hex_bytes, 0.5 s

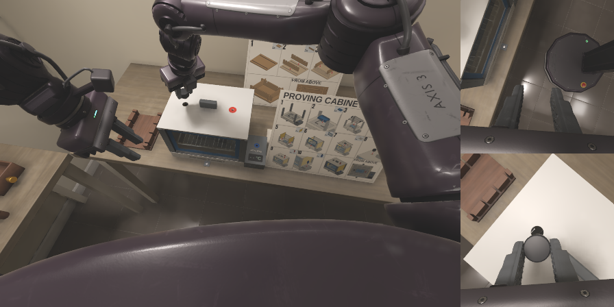R -146 420 464, -21 94 28, 81 0 59, 30. L -206 344 211, 36 93 3, 10 0 -100, 32. Base. Head -6 60. Camera 686, 0 87 49, 100 0 0

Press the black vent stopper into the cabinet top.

8027F6A277EB801807FFF7FC7FF7FF800800800B63800800800800800
